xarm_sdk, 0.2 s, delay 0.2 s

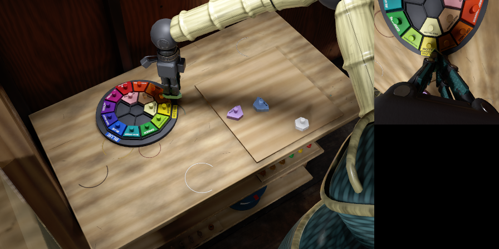R 813 -118 114, -1 -1 -100, 63 -78 0, 10. Base. Camera 37 392 1188, 47 -34 -81, -63 -78 -4
arm.set_servo_cartesian([813.2, -118.4, 113.6, 179.8, 0.6, 38.7])
arm.set_gripper_position(73)
base.move(0.0, 0.0, 0.0)

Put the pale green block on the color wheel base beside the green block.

arm.set_servo_cartesian([825.0, -25.9, 104.3, 180.1, 0.3, 63.2])
arm.set_gripper_position(0)
